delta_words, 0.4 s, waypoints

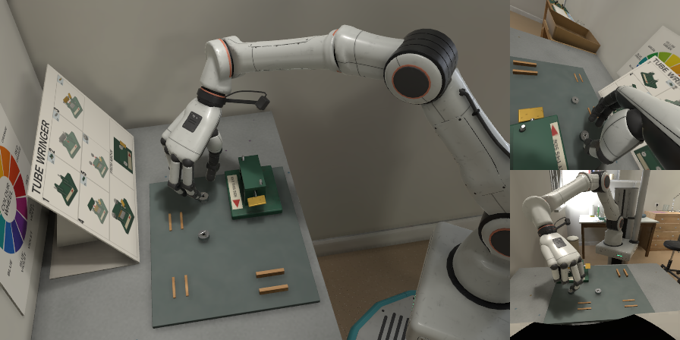R -142 860 798, 0 100 0, -63 0 -77, 38, tips 21 37 177, 34 97 178, 9 96 178, -14 57 93, -30 56 85. Base. Camera 934, -1 72 70, 100 2 0

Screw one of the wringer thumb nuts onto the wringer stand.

R down 22 away 1 tipaway 0 open 1t500500500i500500499m500500500r500500500l501500500 B500500500
